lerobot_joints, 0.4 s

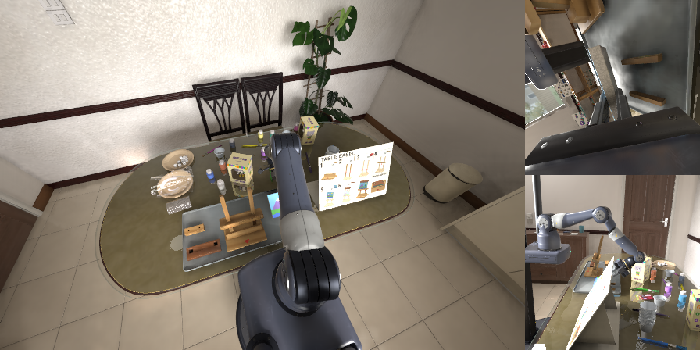R joints 11 84 46 -9 103 -99, 468 -116 84, -81 0 -59, 59 1 -81, 15. Torso joints 592. Base. Camera 15 131 852, 60 -19 -78, -29 -96 0
{"j1.pos": 11.1, "j2.pos": 83.9, "j3.pos": 45.9, "j4.pos": -9.3, "j5.pos": 103.2, "j6.pos": -99.1, "grip.pos": 14, "t1.pos": 591.9, "forward.pos": 0.0, "left.pos": 0.0, "turn_left.pos": 0.0}

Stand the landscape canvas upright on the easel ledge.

{"j1.pos": 11.0, "j2.pos": 80.2, "j3.pos": 48.8, "j4.pos": -9.3, "j5.pos": 102.8, "j6.pos": -98.8, "grip.pos": 0, "t1.pos": 591.9, "forward.pos": 0.0, "left.pos": 0.0, "turn_left.pos": 0.0}
